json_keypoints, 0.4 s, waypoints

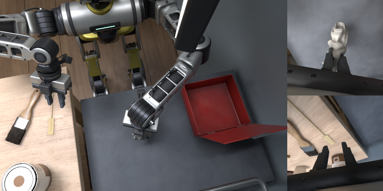R 367 -218 200, 42 -20 -88, 43 90 0, 34. L 505 52 142, 0 1 -100, 44 90 0, 11. Base. Camera 650 13 943, -31 9 -95, 22 97 2
{"right": {"points": [316.6, -193.5, 306.2, 355.6, -242.2, 200.3, 378.9, -194.0, 200.2]}, "left": {"points": [505.8, 51.4, 262.1, 512.1, 65.9, 142.1, 498.7, 38.3, 142.0]}, "base": [0.0, 0.0, 0.000]}

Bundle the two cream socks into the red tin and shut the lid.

{"left": {"points": [504.9, 173.1, 321.8, 511.8, 185.7, 201.9, 491.6, 169.1, 201.9]}}
